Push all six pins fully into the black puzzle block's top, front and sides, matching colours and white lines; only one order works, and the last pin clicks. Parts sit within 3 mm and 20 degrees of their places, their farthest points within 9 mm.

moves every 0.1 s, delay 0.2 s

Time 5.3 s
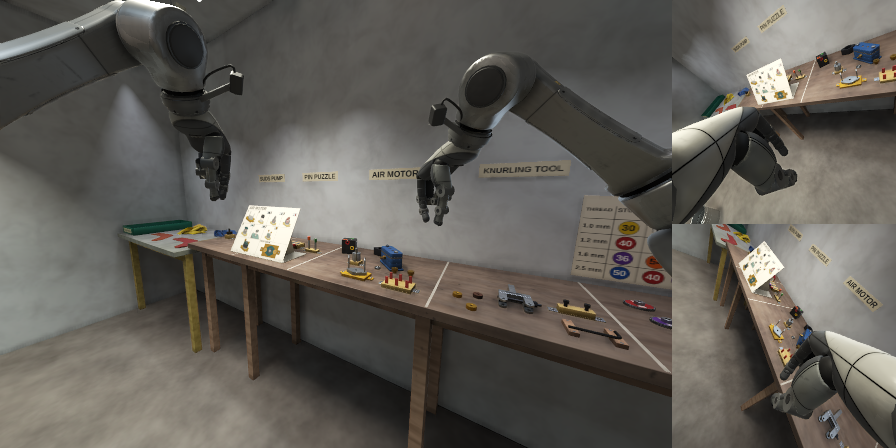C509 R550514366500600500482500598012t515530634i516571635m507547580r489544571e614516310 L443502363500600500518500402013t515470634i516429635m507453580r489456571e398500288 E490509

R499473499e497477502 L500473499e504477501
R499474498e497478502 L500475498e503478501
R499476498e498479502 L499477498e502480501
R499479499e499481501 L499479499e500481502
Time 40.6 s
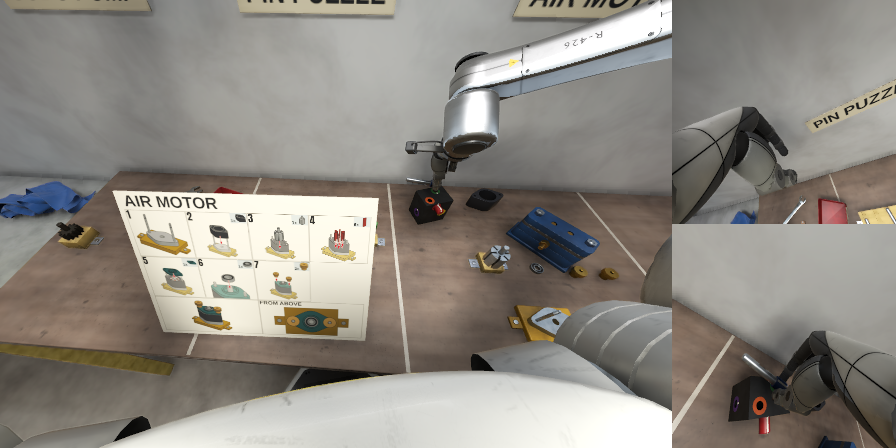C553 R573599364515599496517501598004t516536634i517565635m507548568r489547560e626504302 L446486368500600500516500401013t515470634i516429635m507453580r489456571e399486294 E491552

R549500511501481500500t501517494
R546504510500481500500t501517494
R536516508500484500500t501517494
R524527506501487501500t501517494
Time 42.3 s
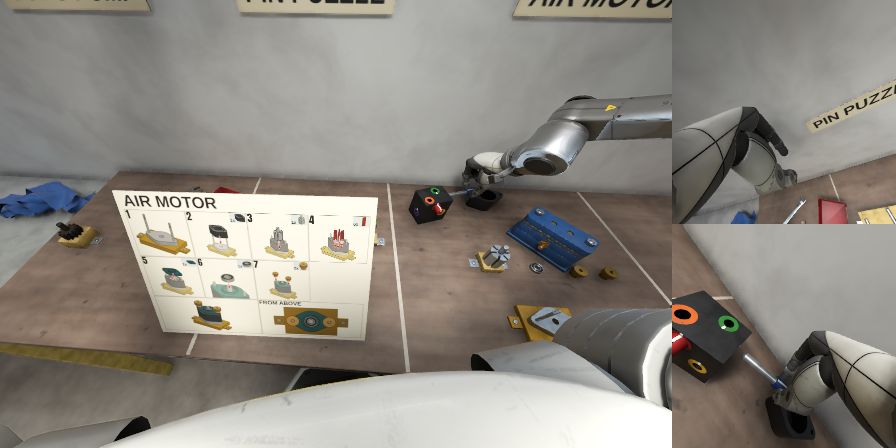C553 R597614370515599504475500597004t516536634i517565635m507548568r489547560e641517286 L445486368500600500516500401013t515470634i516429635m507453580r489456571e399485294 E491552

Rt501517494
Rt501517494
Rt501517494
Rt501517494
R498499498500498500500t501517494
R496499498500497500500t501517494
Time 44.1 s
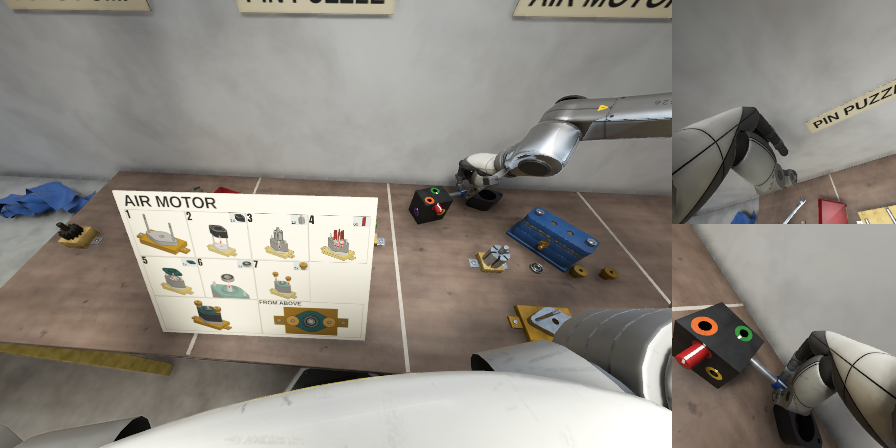C553 R592614369514599504470500596004t516536634i517565635m507548568r489547560e641516287 L445486368500600500516500401013t515470634i516429635m507453580r489456571e399485294 E491552

R494498498t501517494
R492499497t501517494
R491499497t501517494
R490498497t501517494
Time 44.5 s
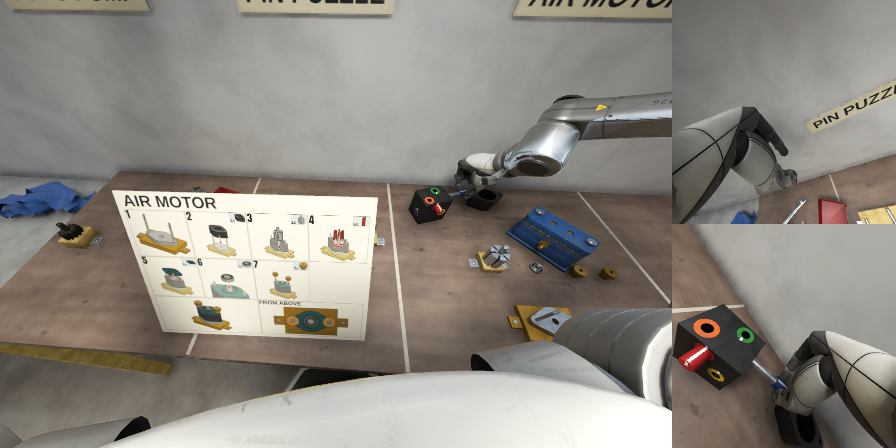C553 R591614368514599504470500596004t516536634i517565635m507548568r489547560e640516288 L445486368500600500516500401013t515470634i516429635m507453580r489456571e399485294 E491552

R490498496t501517494i503485495
R490499496t501517494
R491499496t500517494
R490499496t500517494i502484494
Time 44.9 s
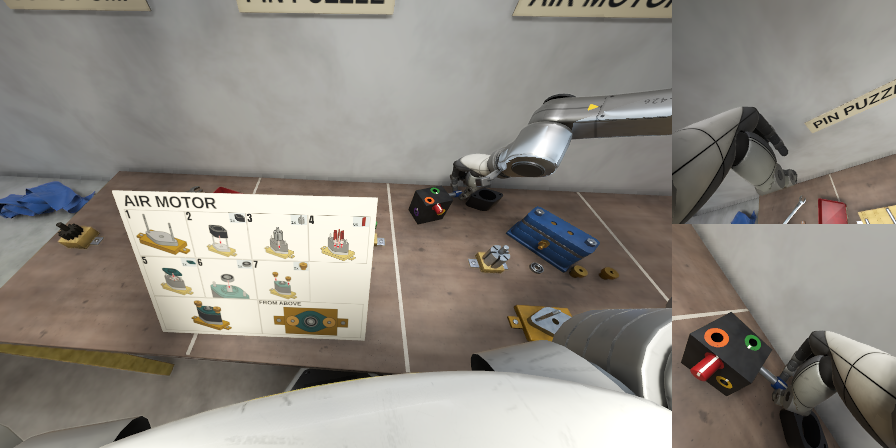C553 R587613367514599504470500596004t516536634i517565635m507548568r489547560e639516289 L445486368500600500516500401013t515470634i516429635m507453580r489456571e399485294 E491552

R490499496t500517494
R490499496t500517494
R490499497t500517494
R490499497t500517494
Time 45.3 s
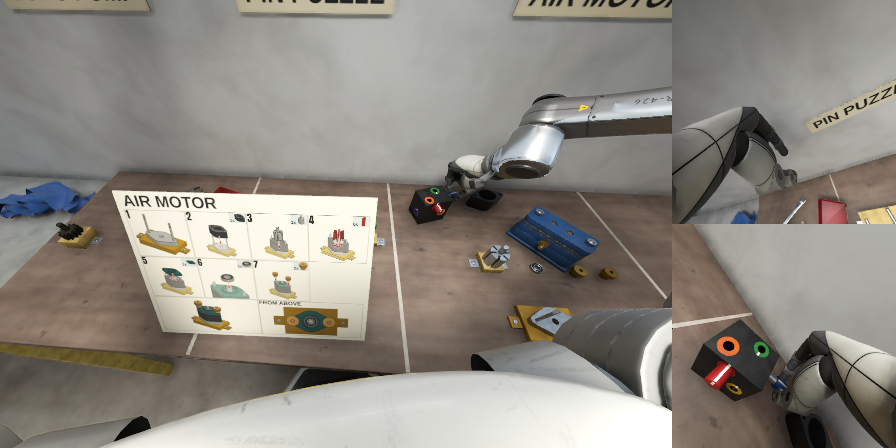C553 R583614366514599504470500596004t516536634i517565635m507548568r489547560e638516291 L445486368500600500516500401013t515470634i516429635m507453580r489456571e399485294 E491552

R491499496t500517494
R491499496t500517494
R492499497t500517494
Rt500517494
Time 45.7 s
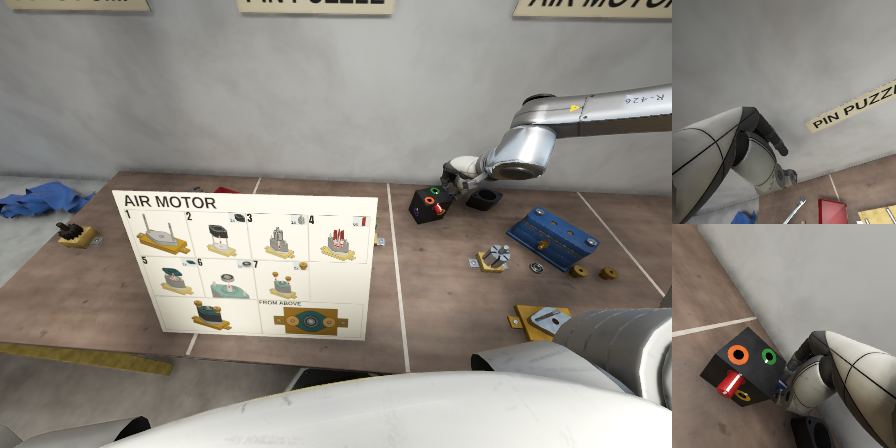C553 R580614365514599504470500596004t516536634i517565635m507548568r489547560e637515293 L445486368500600500516500401013t515470634i516429635m507453580r489456571e399485294 E491552

Rt500513496i502488496
Rt500504499i501496499
Rt500499500i500501500
R498499498
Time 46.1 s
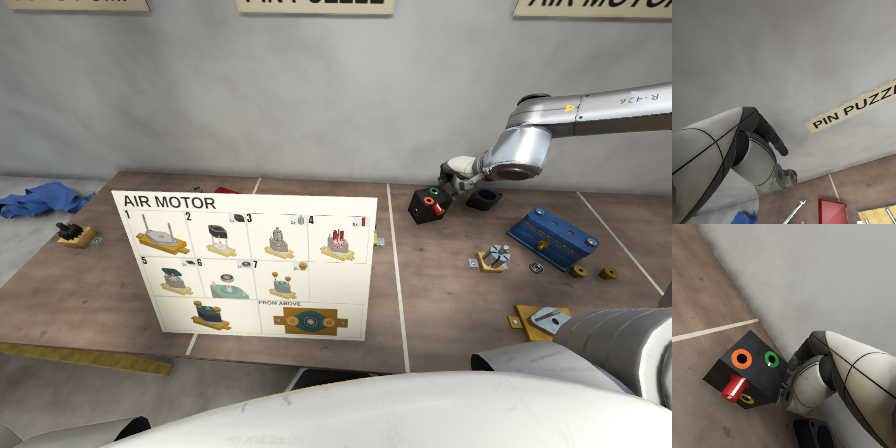C553 R579614365514599504471500596004t516536634i517565635m507548568r489547560e637515294 L445486368500600500516500401013t515470634i516429635m507453580r489456571e399485294 E491552

Rt500499500
Rt500499500i500501500
Rt500497500i500502500
R499499498i500503500
hold
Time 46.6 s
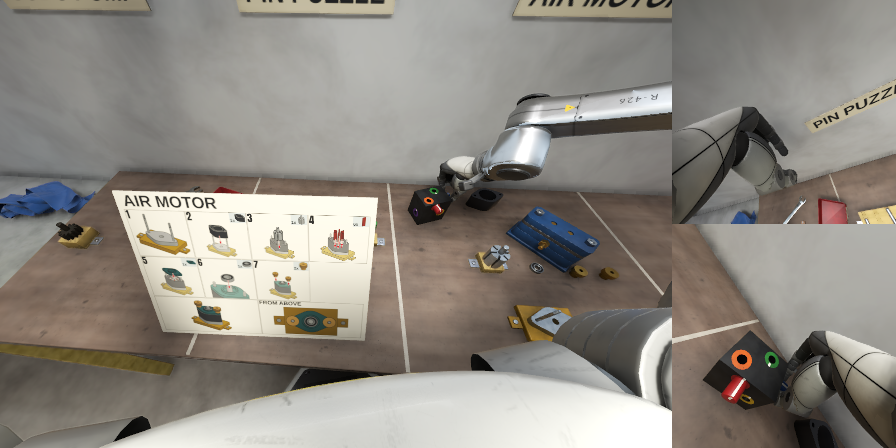C553 R579614365514599504470500596009t516533634i517568635m507548568r489547560e637515294 L445486368500600500516500401013t515470634i516429635m507453580r489456571e399485294 E491552

Rt500498500
hold
Ri500499500
hold
Rt500501500
hold
R500499499
R503498500
R507496501t500499500m500500502r500499503
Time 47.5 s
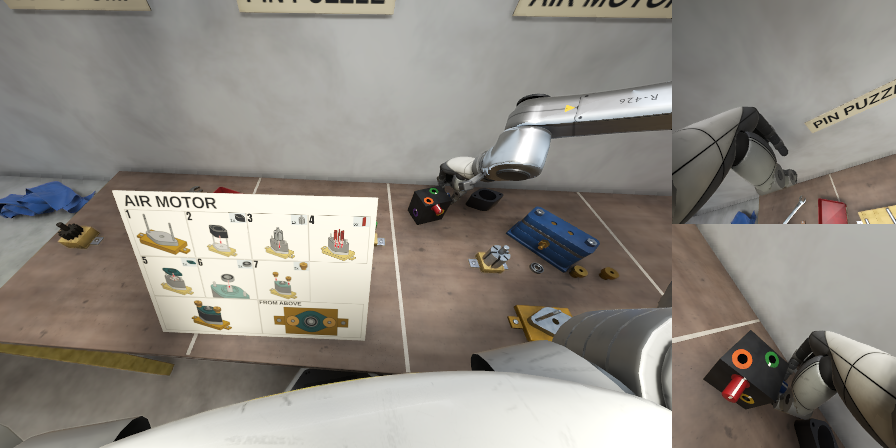C553 R579614365514599504470500596011t515532634i517569635m507548568r489547560e637515294 L445486368500600500516500401013t515470634i516429635m507453580r489456571e399485294 E491552

R512489502i500501500m500497504r500499505
R515481503m499499507r500499506
R510469502t500499500i500502500m499500505r500499506
R503459500m500500503r500499505
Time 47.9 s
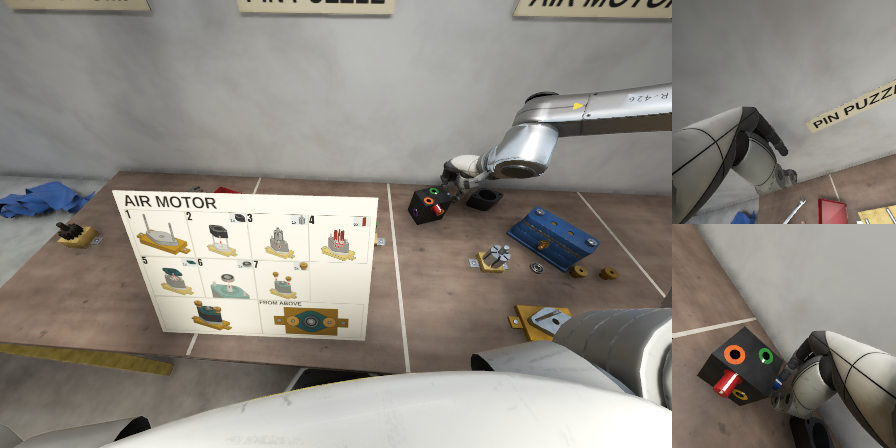C553 R584610366514599504471500596011t515531634i517570635m507546572r489546565e639515289 L446486368500600500516500401013t515470634i516429635m507453580r489456571e399485294 E491552

R499456499m500500502r500498504
R499460499m500500502r500498503
R499470499m500500502
R499480499m500500502
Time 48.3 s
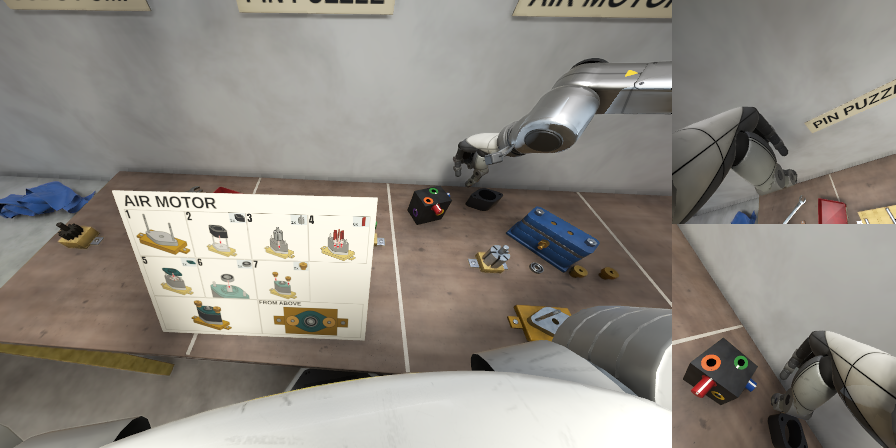C553 R585594366514599505470500596012t515530634i517572635m507546575r489544570e642514281 L445486368500600500516500401013t515470634i516429635m507453580r489456571e399486294 E491552

R500490499m500500502
R499496499m500500502
Rm500500502
R499499499m500501502
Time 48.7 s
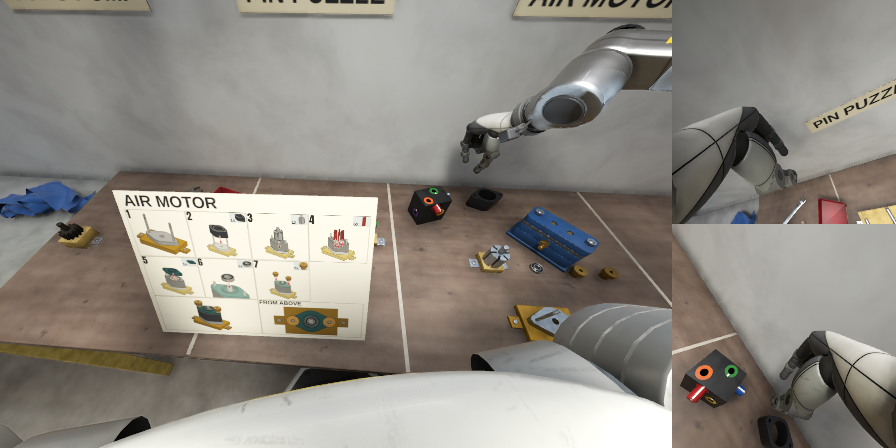C553 R585587366514599504470500596012t515530634i517572635m507546578r489543571e643514279 L445486369500600500516500401013t515470634i516429635m507453580r489456571e399486294 E491552

B500499499
B498492491
B495480475
B491466459
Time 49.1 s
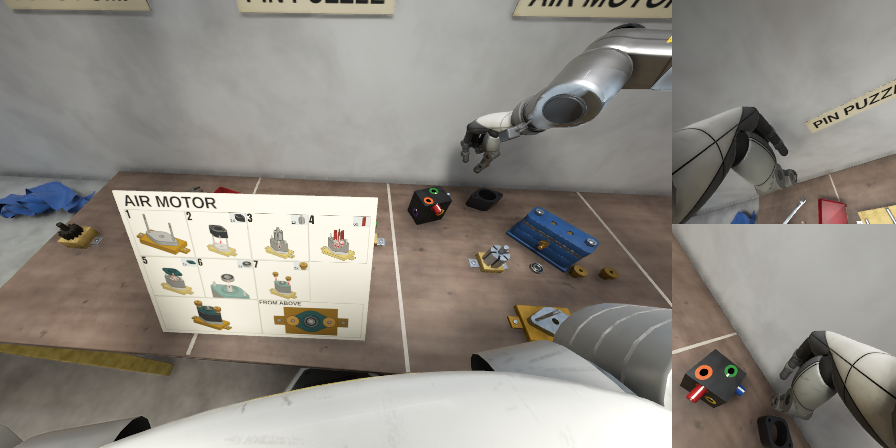C553 R585587367514599504470500596013t515531634i517572635m507547580r489543571e645514278 L445486368500600500516500401013t515470634i516429635m507453580r489456571e401485294 E491552

B488455446
B486449438
B485448436
B486451440
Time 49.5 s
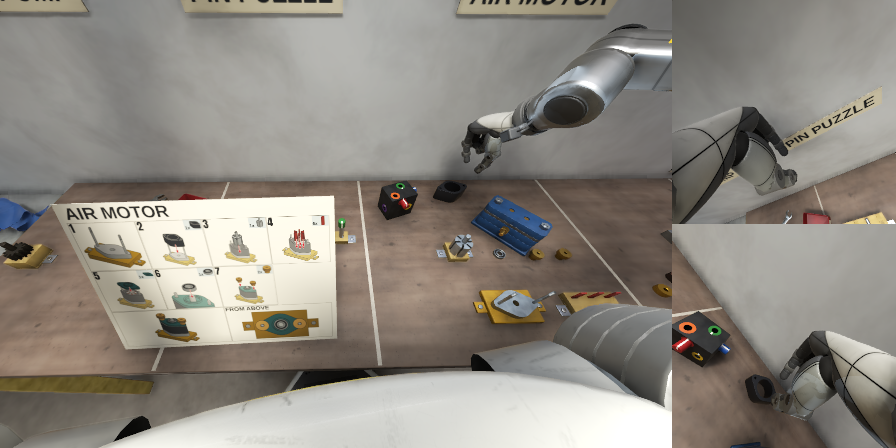C553 R586587366515599504471500596013t515530634i517572635m507547580r489543571e649514274 L446486368500600500516500401013t515470634i516429635m507453580r489456571e405485296 E491552

B488458448
B491469461
B495483478
hold
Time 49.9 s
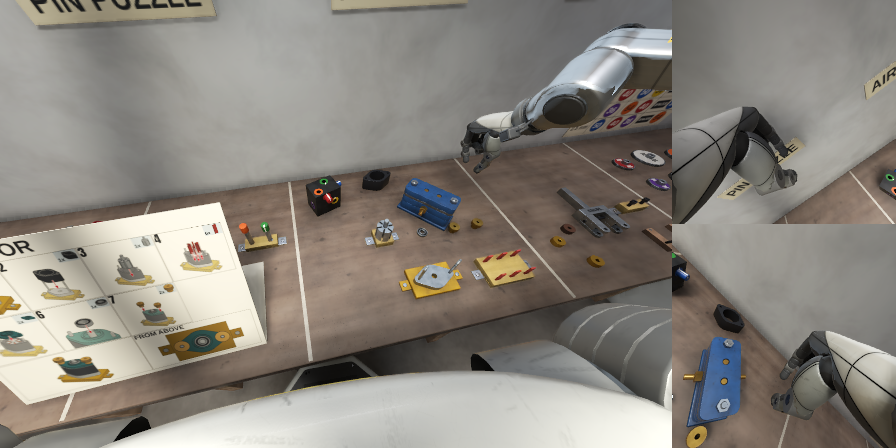C553 R584587366514599504470500596013t515530634i517572635m507547580r489543571e643514278 L445486368499600500516500401013t515470634i516429635m507453580r489456571e399486294 E491552

hold
hold
hold
hold
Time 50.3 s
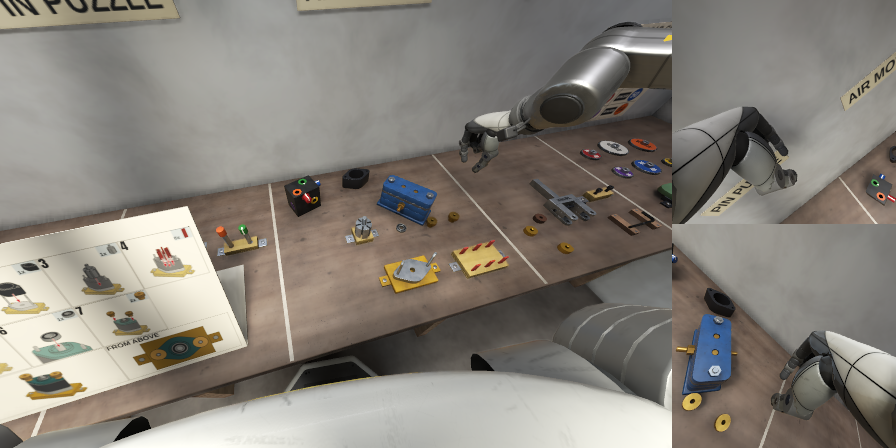C553 R584587367515599504470500595013t515530634i517572635m507547580r489543571e643514280 L444486369500600500516500401013t515470634i516429635m507453580r489456571e399486294 E491552

hold
hold
hold
hold
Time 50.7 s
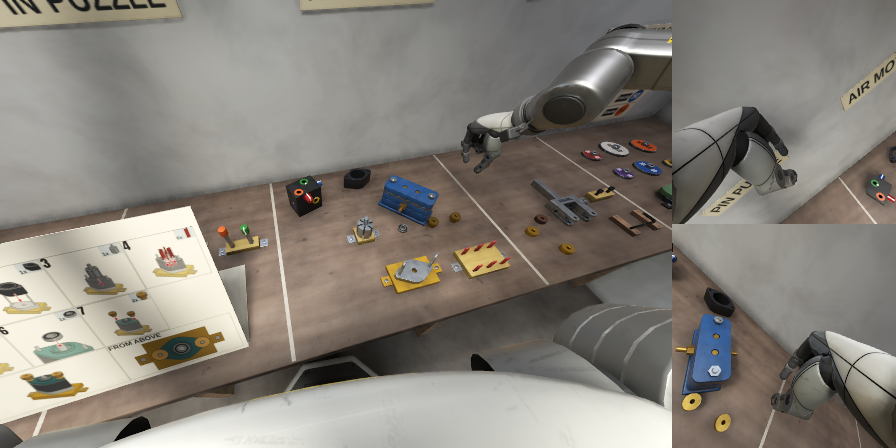C553 R585587367514599504470500596013t515530634i517572635m507547580r489543571e642514279 L446486368500600500516500401013t515470634i516429635m507453580r489456571e398485294 E491552

hold
L501500498
L504504498500498500500
L508512499500495500500
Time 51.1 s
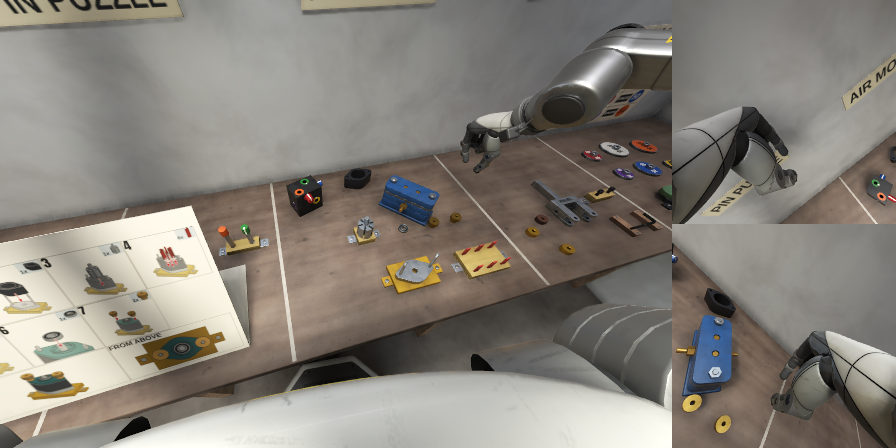C553 R585587367514599504470500596013t515530634i517572635m507547580r489543571e643514279 L445486368500600500516500401013t515470634i516429635m507453580r489456571e399486294 E491552

L512521500501492500500e502500502
L516532500501489500500e502499501
L519542497501486500500e503500502
L520553495501484500500e503502503
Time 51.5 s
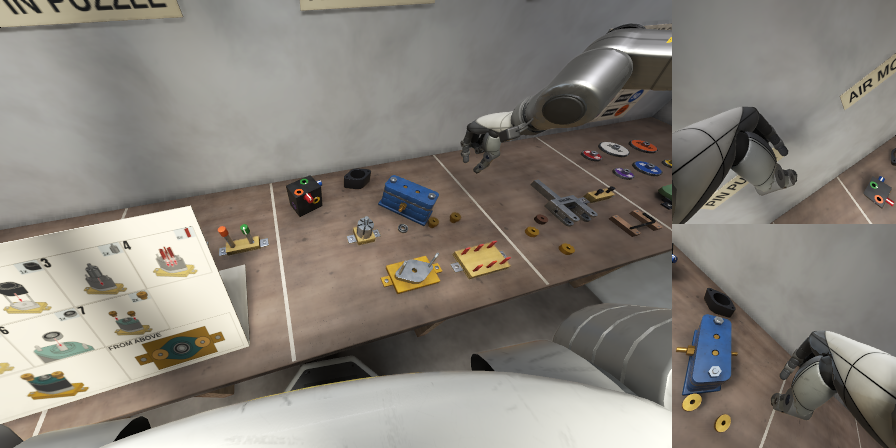C553 R585587367514599504470500596013t515530634i517572635m507547580r489543571e643514279 L450493369500600500525501403013t515470634i516429635m507453580r489456571e399486294 E491552

L517563492500482499500e503502504
L512572487500481499500e503502504
L506578481500480499500e502502503
L498580474500479499500e502502503
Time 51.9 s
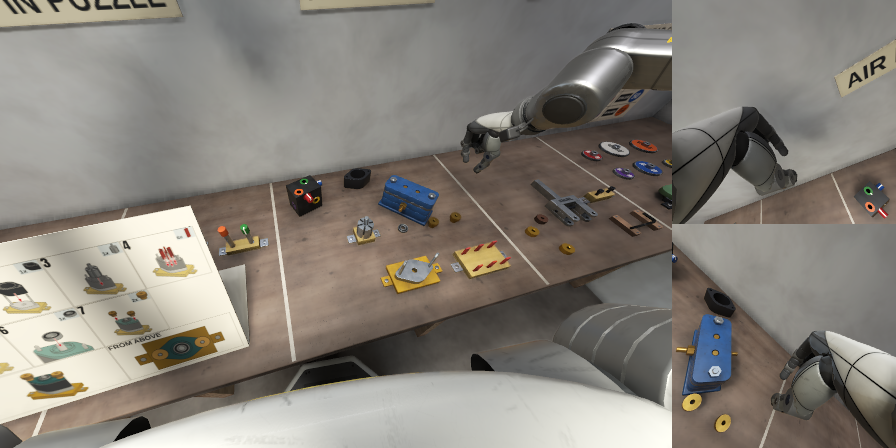C553 R585587367514599504470500596013t515530634i517572635m507547580r489543571e643514279 L458518367500600501548501412013t515470634i516429635m507453580r489456571e400486295 E491552

L491578467500479498500e502502503
L486574462499480498500e501502503
L481567459498480499500e502502503
L478556458498482500500e502502503
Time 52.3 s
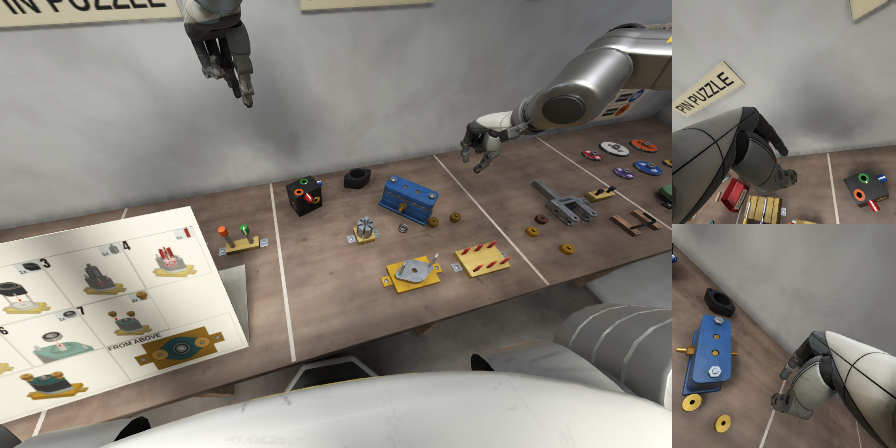C553 R585587367514599504470500596013t515530634i517572635m507547580r489543571e643514279 L457553355501600502572501431013t515470634i516429635m507453580r489456571e400486295 E491552

L478545460499484500500e501502502
L481534466499486500500e501502502
L485523474499490501500e502502502
L491512484499494501500e501501502
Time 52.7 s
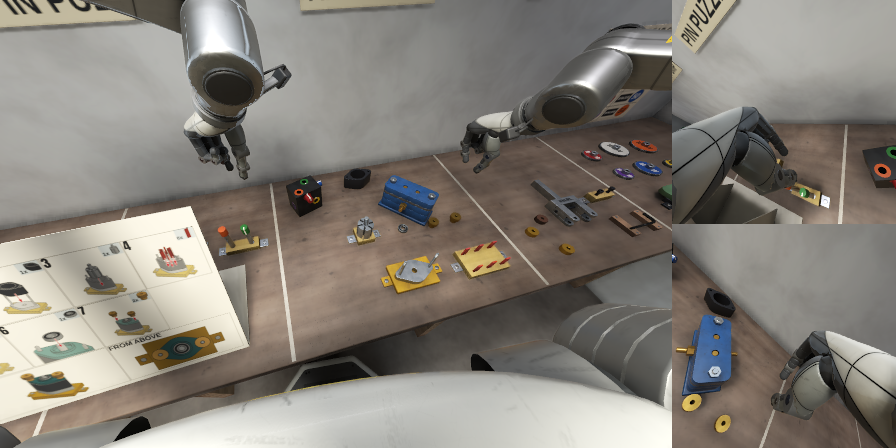C553 R585587367514599504470500596013t515530634i517572635m507547580r489543571e643514279 L447578337501600501588500453013t515470634i516429635m507453580r489456571e400487296 E491552

L496504493
hold
L499499499
hold
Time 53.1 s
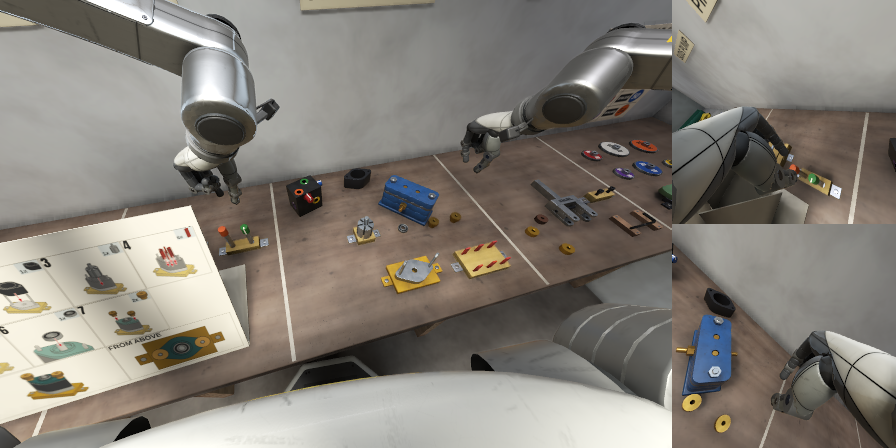C553 R585587367514599504470500596013t515530634i517572635m507547580r489543571e643514279 L445582333500600500591500458013t515470634i516429635m507453580r489456571e400487296 E491552

L499500499
L499505499
L499513499
L500524499
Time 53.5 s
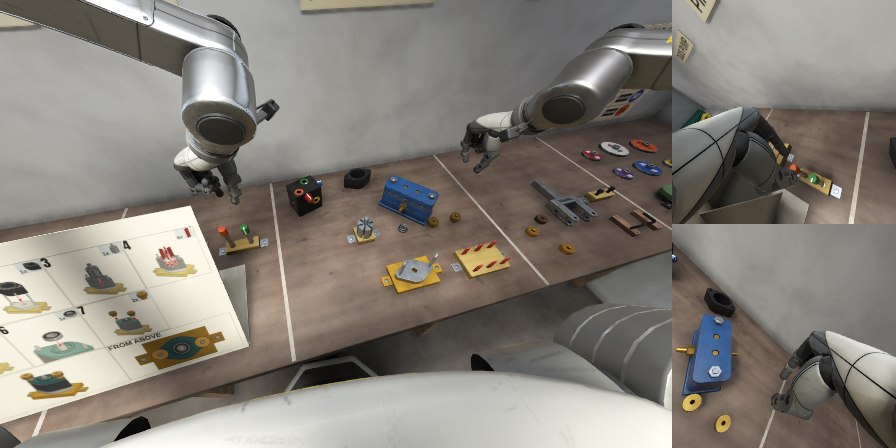C553 R585587367514599504470500596013t515530634i517572635m507547580r489543571e643514279 L445583333500600500591500458013t515470634i516429635m507453580r489456571e400487297 E491552

L500533499
L499531498
L499522498
L499511498500499499500e504506506
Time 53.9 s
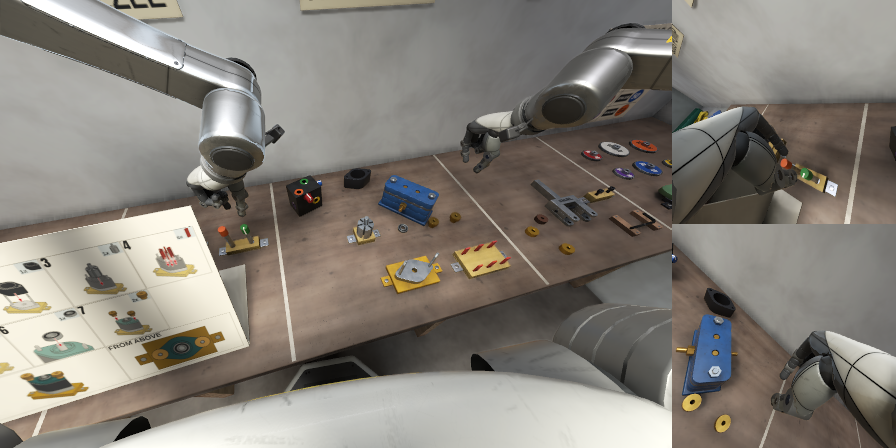C553 R585587367514599504470500596013t515530634i517572635m507547580r489543571e643514279 L445595332500600500591500458013t515470634i516429635m507453580r489456571e402494303 E491552

hold
L499500499
hold
hold
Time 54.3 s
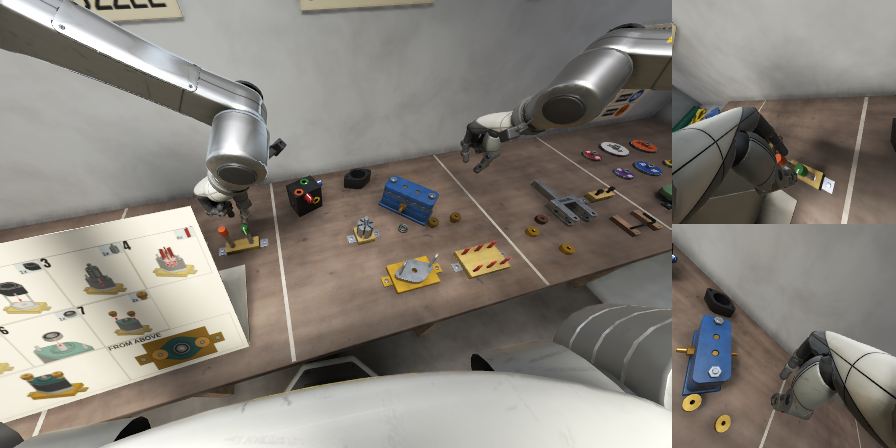C553 R585587367514599504470500596013t515530634i517572635m507547580r489543571e643514279 L445598332500600500591499459013t515470634i516429635m507453580r489456571e403495304 E491552

hold
L500502499
L500505498
L499511499
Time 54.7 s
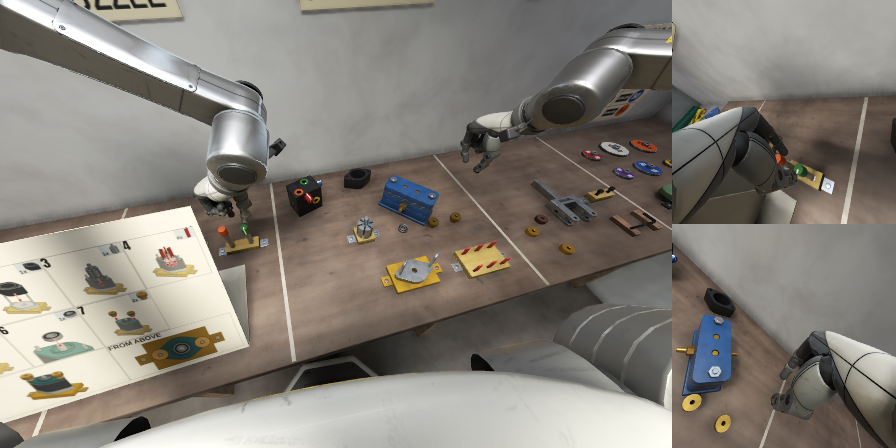C553 R585587367514599504470500596013t515530634i517572635m507547580r489543571e643514279 L445598333500600500591499459013t515470634i516429635m507453580r489456571e404496305 E491552

L499515499
L499515499501501500500
L499513499
L499511498
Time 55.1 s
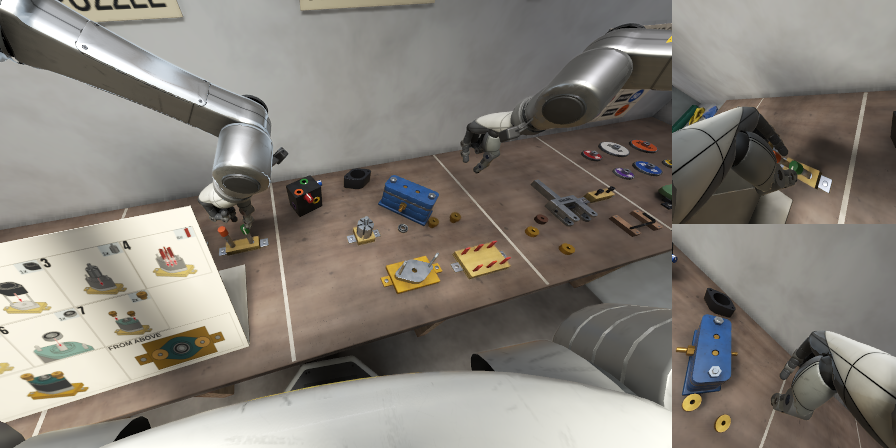C553 R585587367514599504470500596013t515530634i517572635m507547580r489543571e643514279 L445604332500600500591500458013t515470634i516429635m507453580r489456571e405499307 E491552

L499509498
L499507499
L499504499
hold
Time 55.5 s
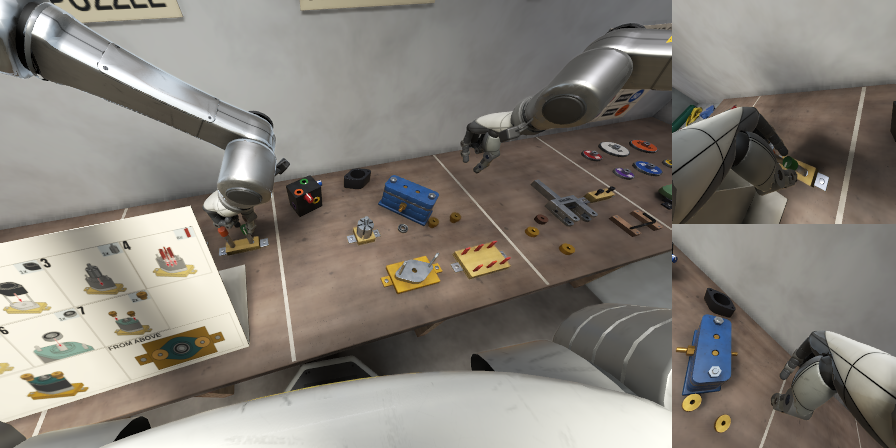C553 R585587367514599504470500596013t515530634i517572635m507547580r489543571e643514279 L445609332500600500591500458013t515470634i516429635m507453580r489456571e405502310 E491552

L500500499
Lt501497500i500501500
Lt501494500i500504500
Lt501494500i500507500
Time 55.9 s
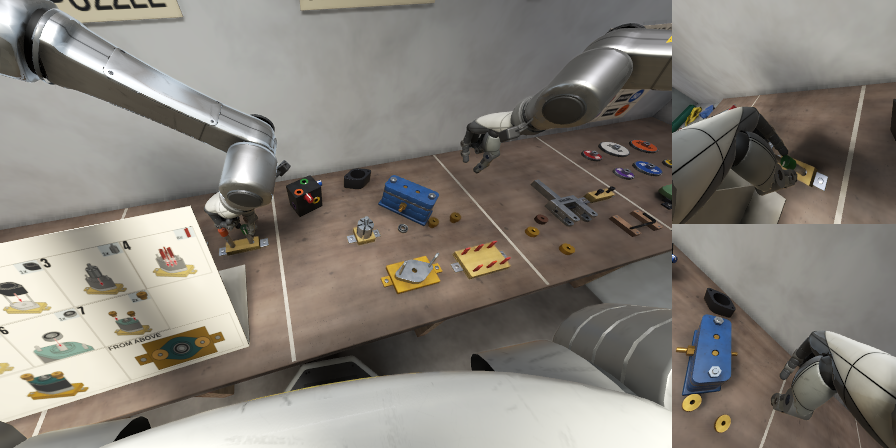C553 R585587367514599504470500596013t515530634i517572635m507547580r489543571e643514279 L445609333500600500591500458013t515470634i516429635m507453580r489456571e406503310 E491552

Lt501495500i500504500
Lt501496500i501504500
Lt501494498i501505498
Lt501488496i502512496m500500497r500500497
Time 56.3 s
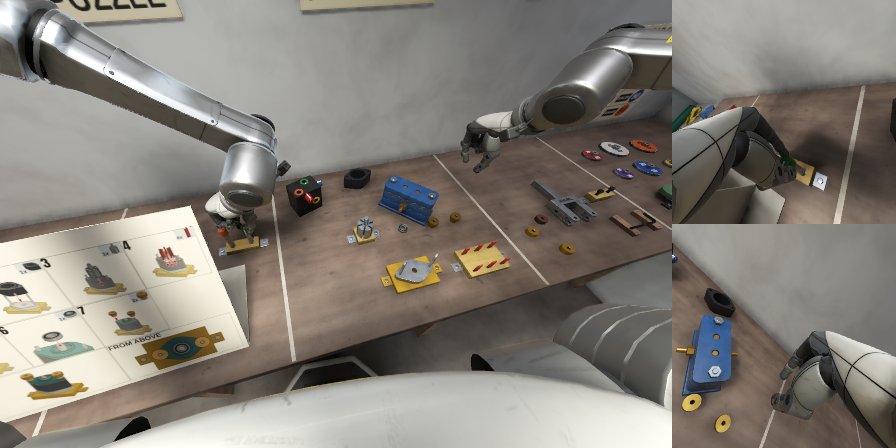C553 R585587367514599504470500596013t515530634i517572635m507547580r489543571e643514279 L445609333500600500591500458005t516465635i517433636m507453580r489456571e406503310 E491552

Lt502482494i503517494
Lt501483494i502516494m500500496r500500497
Lt501483494i502516494m500500497r500500497
Lt501483494m500500497r500500497
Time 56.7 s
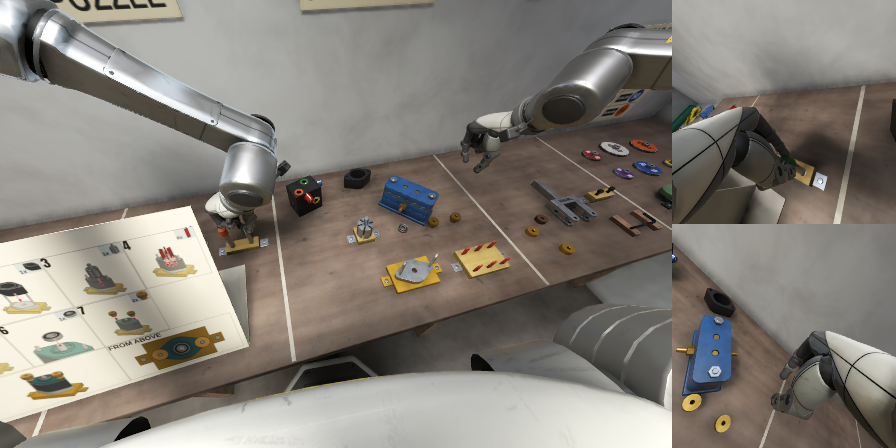C553 R585587367514599504470500596013t515530634i517572635m507547580r489543571e643514279 L445609333500600500591500458003t516463634i517434635m507453577r489456568e406503310 E491552

Lt502483494m500500497r500500497
Lt502483494m500500497r500499497
L499498499t502483494m500500497r500499497
L499495499t502483494m500500497r500499497
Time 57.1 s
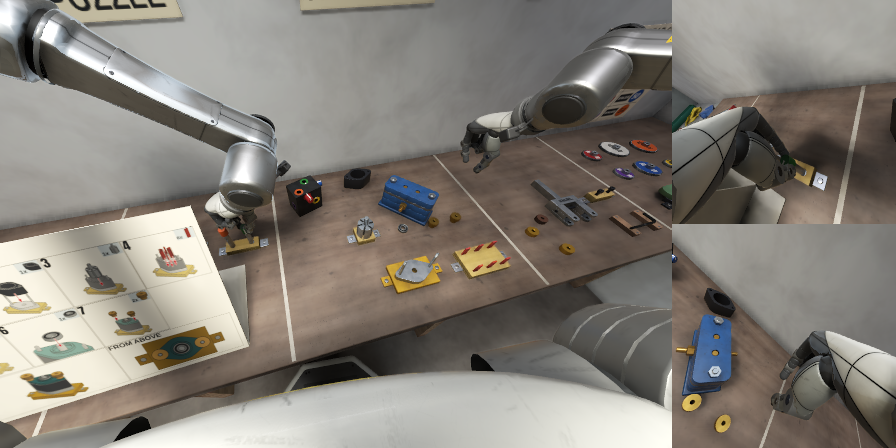C553 R585587367514599504470500596013t515530634i517572635m507547580r489543571e643514279 L445609333500600500591500458003t516463634i517434635m507453573r489456564e406503310 E491552

L499490499t501483494m500500497
L499481499t501483494i503517494m500500497r500499498
L500473499500499500500t501484494m500499497
L502468502t501483494r500499499
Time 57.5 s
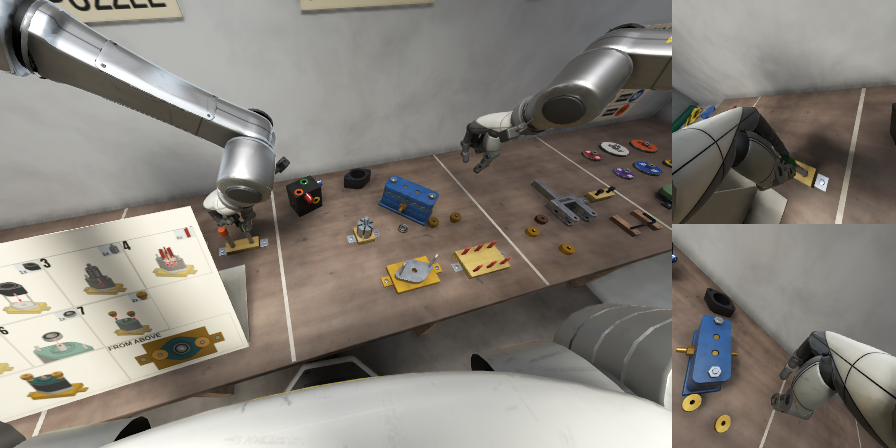C553 R585587366514599504470500596013t515530634i517572635m507547580r489543571e643514279 L445605333500600500591500458003t516463634i517434635m507453570r489455561e405500308 E491552

L505466506500498500500t501483494r500499499e502481489
L511468515500496500500t501483494e511484495
L519473523500494500500t501483494
L525483531499493500500t501483494
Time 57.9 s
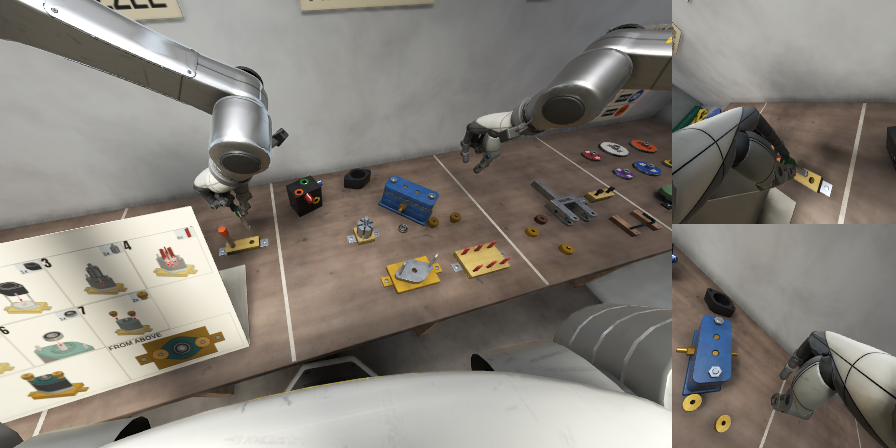C553 R585587367514599504470500596013t515530634i517572635m507547580r489543571e643514280 L448591336500600500592500461004t516463634i517434635m507452568r489454560e406492304 E491552

L529492536500492500500t501483494
L530497538501491500500t501483494
L530498538501491500500t501483494
L530499537501491500500t501483494
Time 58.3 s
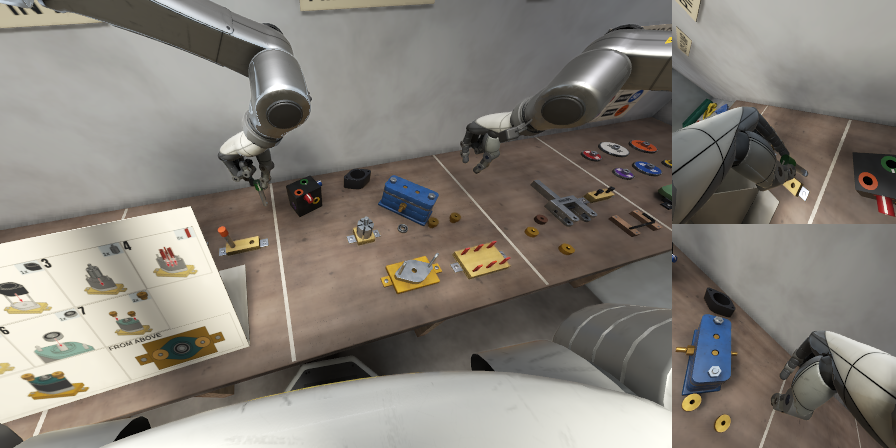C553 R585588367514599504470500596013t515530634i517572635m507547580r489543571e642514279 L460586351500600499596500473004t516463634i517434635m507452568r489453560e418495310 E491552

L530499537501491500500t501483494
L529500536501491499500t501483494
L525502532501492499500t501483494
L515505520502495500500t501483494
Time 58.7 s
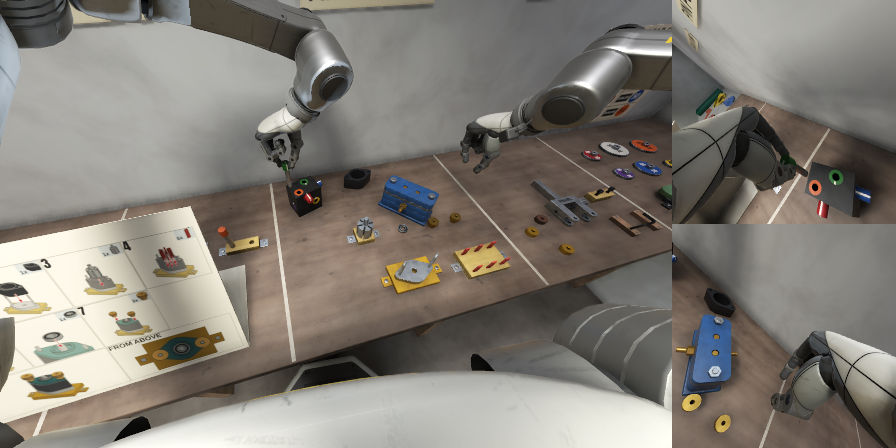C553 R585588366514599504470500596013t515530634i517572635m507547580r489543571e642514279 L473586368500600499599500487004t516463634i517434635m507452568r489453560e435503318 E491552

L506507507502498500500t501483494
L500505500t501483494
L498501499t501483494
Lt501484494
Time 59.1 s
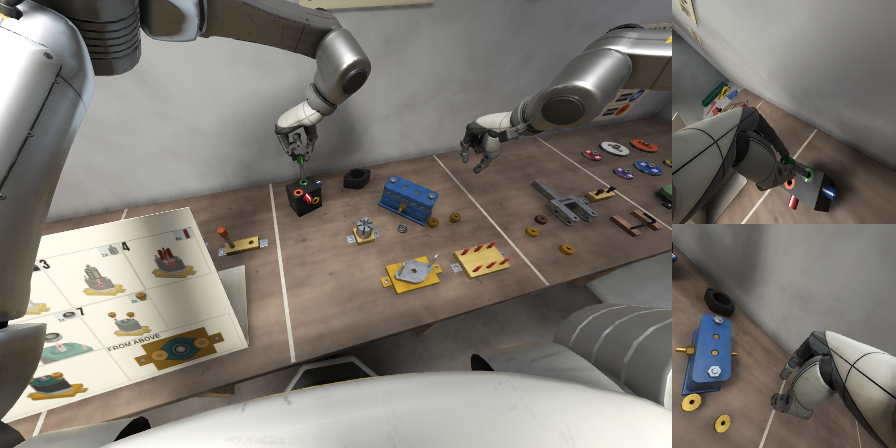C553 R584588366514599504470500596013t515530634i517572635m507547580r489543571e642514279 L478588373500600500600500491004t516463634i517434635m507452568r489453560e441508320 E491552

Lt501484494
Lt501484494
L499501498t501483495
L499503498501499499500t501483495
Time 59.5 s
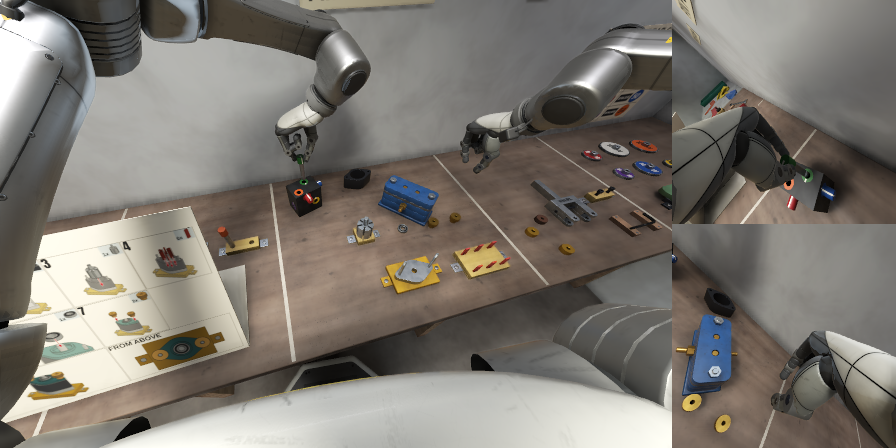C553 R584588366514599504470500596013t515530634i517572635m507547580r489543571e642514279 L478588374500600500600500491004t516463634i517435635m507452568r489453560e441508320 E491552

L498504498t501483495
L499504499t501483494
L499505499t501483494
L499505499t501483494
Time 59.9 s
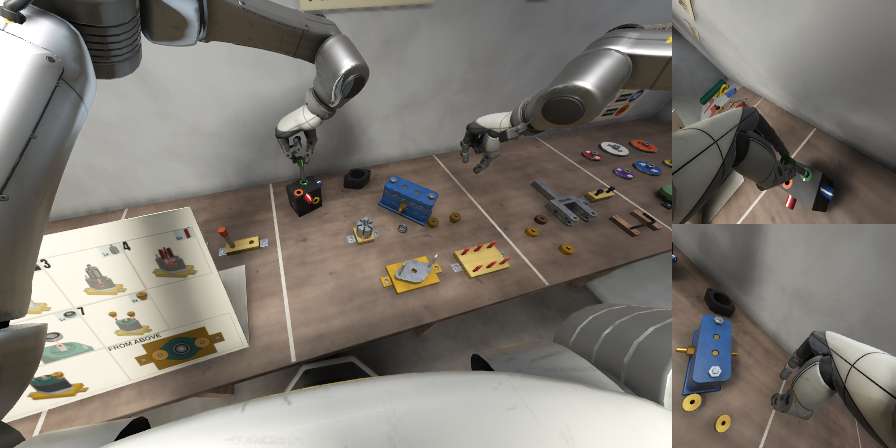C553 R584588366514599504470500596013t515530634i517572635m507547580r489543571e642514279 L478590374501600501600499492004t516463634i517434635m507452568r489453560e441508321 E491552

L499504499t501484494
L499503498t501484494
L499502498t501484494
Lt501484494
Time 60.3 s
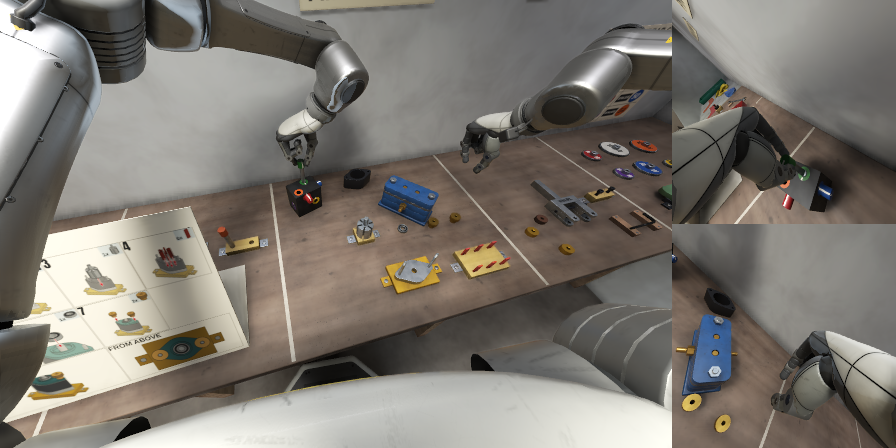C553 R584588366514599504470500596013t515530634i517572635m507547580r489543571e642514279 L478592374501600501600499492004t516463634i517434635m507452568r489453560e441510321 E491552

Lt501484495
Lt501484495
L499500499t501484495
L499505499t501483494
L499511499t501483494
L499515498t501483494
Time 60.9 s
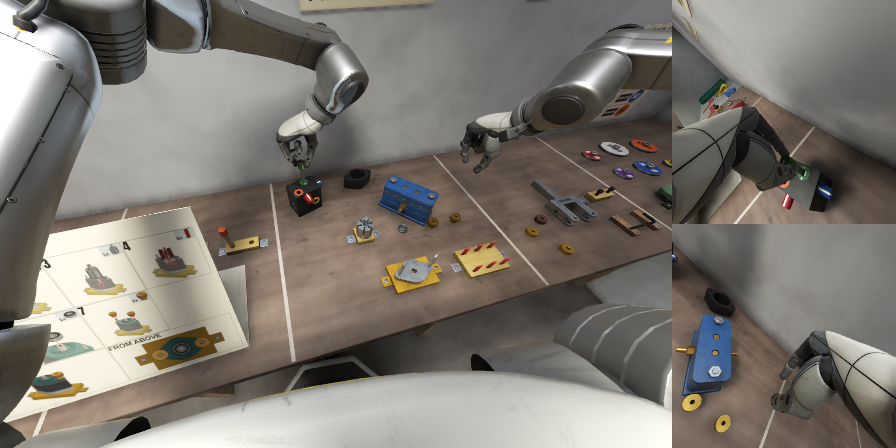C553 R584588366514599504470500596013t515530634i517572635m507547580r489543571e642514279 L477593374501600501600499492004t516463634i517435635m507452568r489453560e441510321 E491552

L500517498t501484495
L500518499t501484495
L499518499t501484495
L499514499t501483494
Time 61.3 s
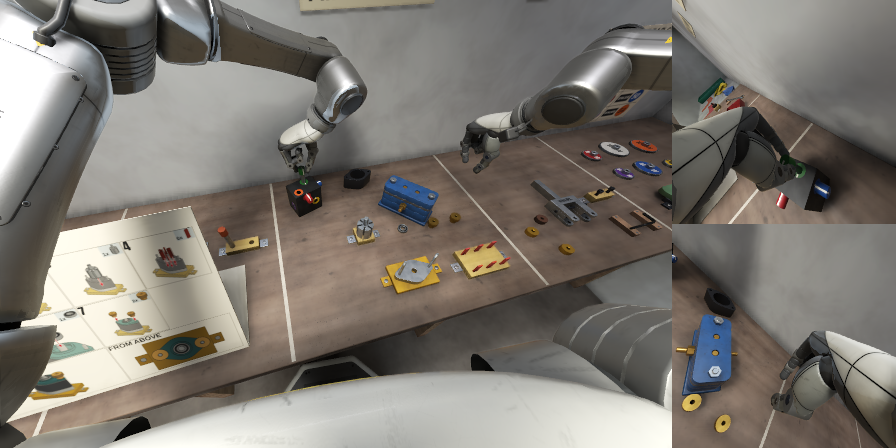C553 R584588366514599504470500596013t515530634i517572635m507547580r489543571e642514279 L478600373501600501600499492004t516463634i517435635m507452568r489453560e441514323 E491552

L499509498t501483494e505505501
L499506498t501483494
L499504499t501483494
L499503499t501484494
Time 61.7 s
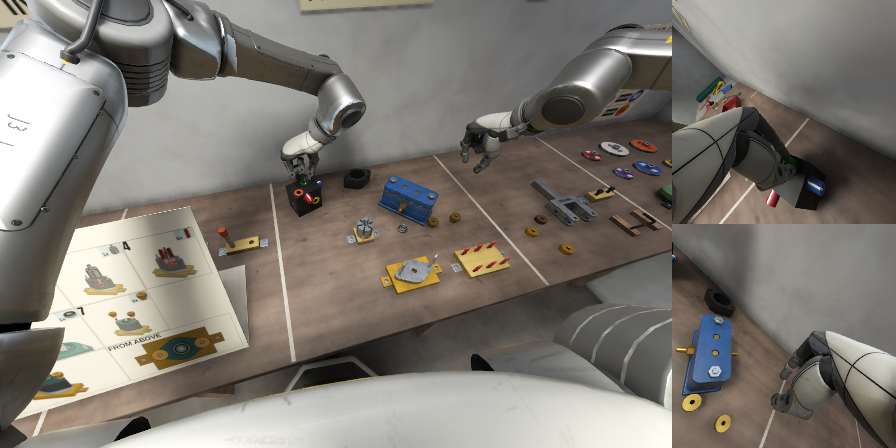C553 R584587366514599504470500596013t515530634i517572635m507547580r489543571e642514279 L478605373501600501600500492004t516463634i517435635m507452568r489453560e442516323 E491552

Lt501488496i502513496
Lt500496499i500504499
Lt500500501i500499500
Lt500501500
Li500499500
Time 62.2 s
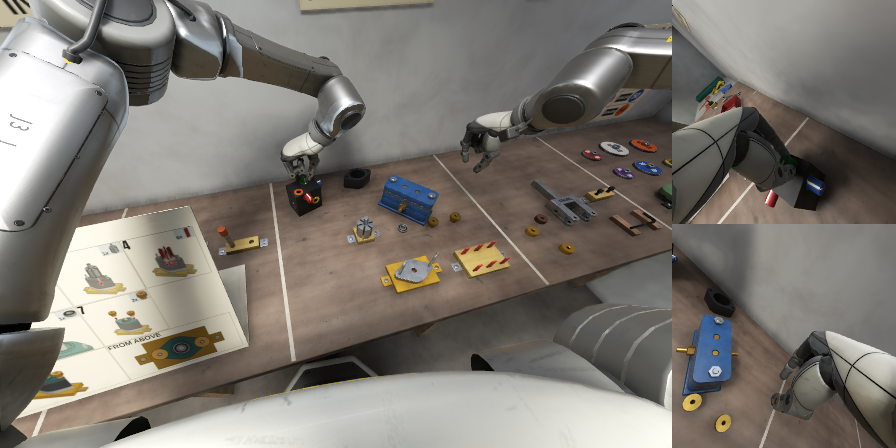C553 R584587367514599504470500596013t515530634i517572635m507547580r489543571e642514279 L478605374501600501600499492005t516464634i517434635m507452568r489453560e442516324 E491552

Lt500501499i500499500
Lt500502500i500497500
Lt500502500i500496500
hold
Lt500502500i500497501
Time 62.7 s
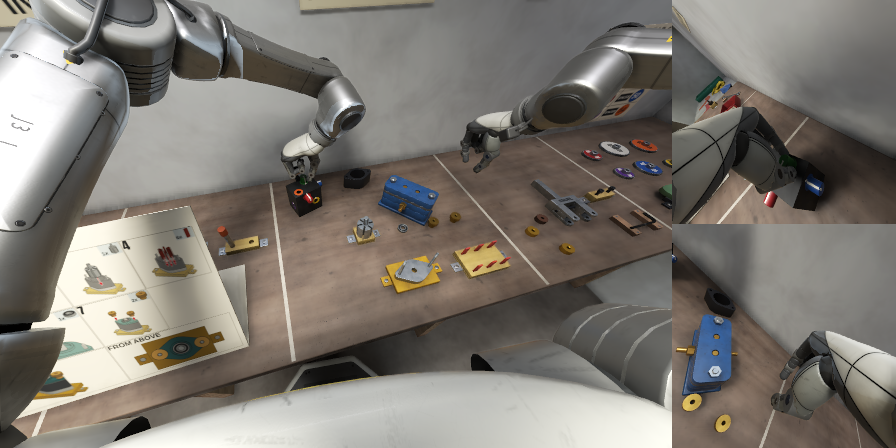C553 R584587367514599504470500596013t515530634i517572635m507547580r489543571e642514279 L478605374501600501600499492009t516466634i517431635m507452568r489453560e442516324 E491552

hold
hold
hold
hold
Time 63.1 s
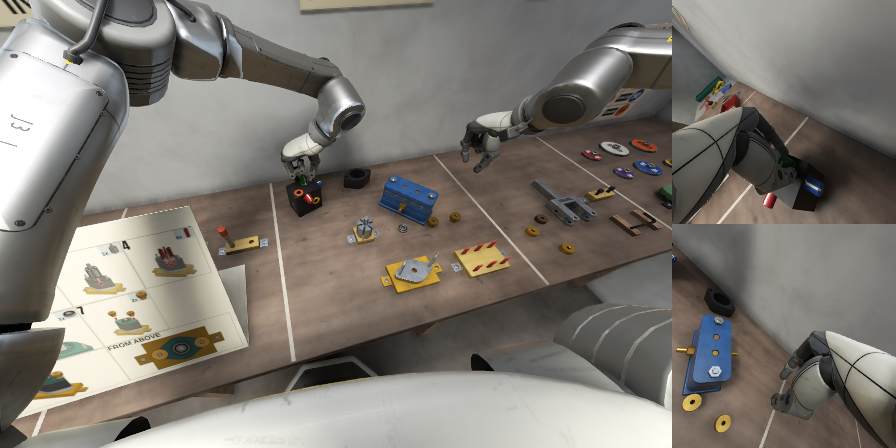C553 R584587366514599504470500596013t515530634i517572635m507547580r489543571e642514279 L478605374501600501600499492010t516467634i517430635m507452568r489453560e442516324 E491552

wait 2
Li499499500
hold
Lt500499500
hold
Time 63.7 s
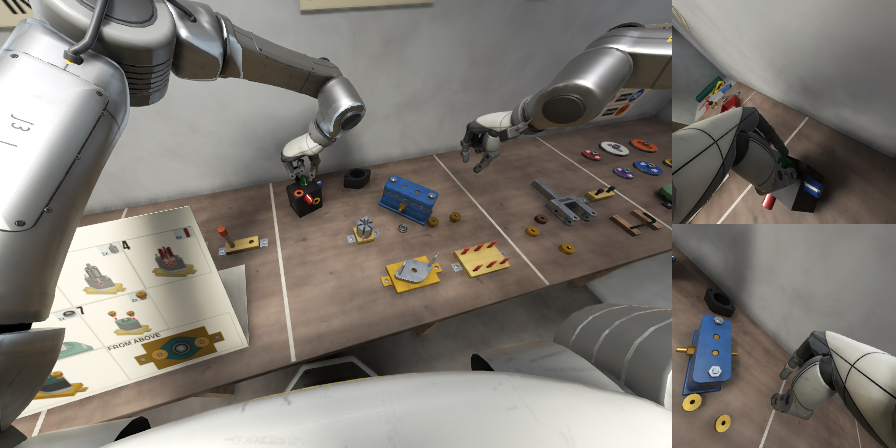C553 R584587366514599504470500596013t515530634i517572635m507547580r489543571e642514279 L478605374501600501600499492011t516468634i517430635m507452568r489453560e442516324 E491552

hold
hold
Li501500500
Lt500500501
